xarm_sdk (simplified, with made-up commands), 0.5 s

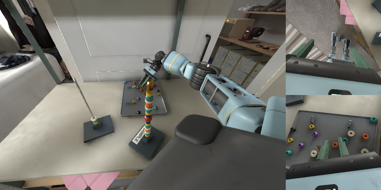R 617 -454 62, 18 65 -74, 96 -26 0, 27. L 318 181 287, 0 0 -100, 0 -100 0, 110. Base. Head -43 40. Camera 182 -58 463, 56 -52 -65, -68 -73 0
right.set_servo_cartesian([617.4, -454.0, 62.4, 179.8, -42.7, 74.8])
right.set_gripper_position(212)
left.set_servo_cartesian([318.0, 180.6, 287.0, -179.9, 0.1, 0.0])
left.set_gripper_position(850)
base.move(0.0, 0.0, 0.0)
head.move(-42.8, 40.3)

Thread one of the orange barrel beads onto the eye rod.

right.set_servo_cartesian([617.9, -453.7, 51.0, 179.6, -42.5, 74.8])
left.set_servo_cartesian([317.8, 180.6, 287.1, -180.0, 0.1, 0.0])
base.move(-0.1, 0.0, 0.0)
head.move(-42.6, 40.3)
